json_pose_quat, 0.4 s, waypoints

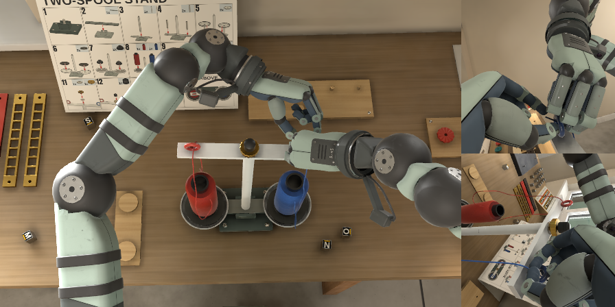R 424 -87 1153, 43 -3 -90, 9 100 1, 0, tips 15 33 90, 17 41 92, 5 37 58, -8 34 52. L 444 -86 1172, -73 -39 -57, -10 88 -47, 6, tips 13 -26 105, 13 -53 105, 6 -37 62, -8 -34 55. Base. Camera 136 28 1935, 35 1 -94, -1 -100 -1
{"right": {"position": [0.424, -0.087, 1.153], "rotation": [0.220, 0.048, 0.974, -0.005], "gripper": 0.000, "thumb": [0.015, 0.033, 0.090], "index": [0.017, 0.041, 0.092], "middle": [0.005, 0.037, 0.058], "ring": [-0.008, 0.034, 0.052]}, "left": {"position": [0.444, -0.086, 1.172], "rotation": [0.397, -0.051, -0.884, 0.242], "gripper": 0.006, "thumb": [0.013, -0.026, 0.105], "index": [0.013, -0.053, 0.105], "middle": [0.006, -0.037, 0.062], "ring": [-0.008, -0.034, 0.055]}, "base": [0.000, 0.000, 0.000]}

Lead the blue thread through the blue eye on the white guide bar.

{"right": {"thumb": [0.015, 0.034, 0.090], "index": [0.017, 0.038, 0.090], "middle": [0.005, 0.036, 0.058], "ring": [-0.008, 0.034, 0.053]}, "left": {"position": [0.443, -0.086, 1.173], "gripper": 0.000, "thumb": [0.013, -0.031, 0.105], "index": [0.013, -0.048, 0.105]}}
